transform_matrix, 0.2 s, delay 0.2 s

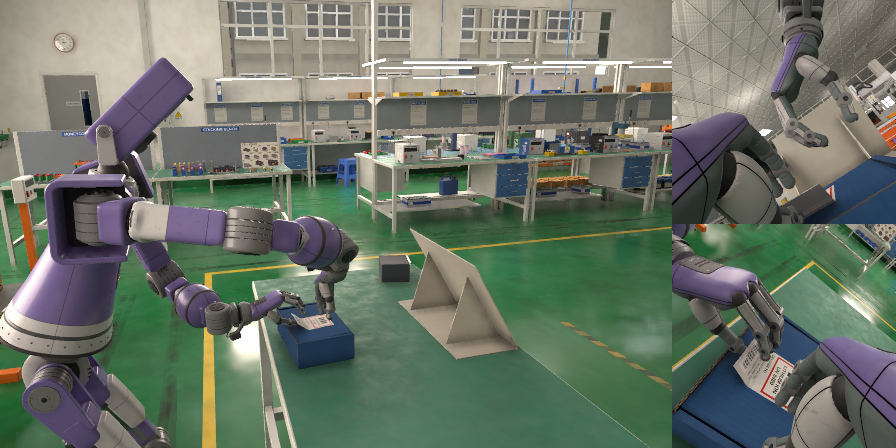R 556 -113 139, 0 -11 -99, -1 99 -11, 31, tips 15 24 124, 21 70 125, 4 70 125, -13 70 122. L 497 -35 102, 82 1 -57, -57 -1 -82, 18, tips 15 -29 125, 21 -63 125, 4 -62 125, -12 -63 122. Base. Camera 192 -1287 691, 31 92 -24, 95 -33 -2
right matrix: -1.000 -0.014 0.001 0.556 -0.014 0.994 -0.107 -0.113 0.000 -0.107 -0.994 0.139; gripper: 0.031; thumb: 0.015 0.024 0.124; index: 0.021 0.070 0.125; middle: 0.004 0.070 0.125; ring: -0.013 0.070 0.122
left matrix: 0.020 -0.573 0.819 0.497 -1.000 -0.013 0.015 -0.035 0.002 -0.819 -0.573 0.102; gripper: 0.018; thumb: 0.015 -0.029 0.125; index: 0.021 -0.063 0.125; middle: 0.004 -0.062 0.125; ring: -0.012 -0.063 0.122
base: 0.000 0.000 0.000

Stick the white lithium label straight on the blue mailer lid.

right matrix: -1.000 -0.013 0.003 0.551 -0.013 0.994 -0.105 -0.058 -0.002 -0.105 -0.994 0.113; thumb: 0.015 0.024 0.125; middle: 0.004 0.070 0.126
left matrix: 0.020 -0.573 0.819 0.497 -1.000 -0.013 0.015 -0.035 0.003 -0.819 -0.573 0.102
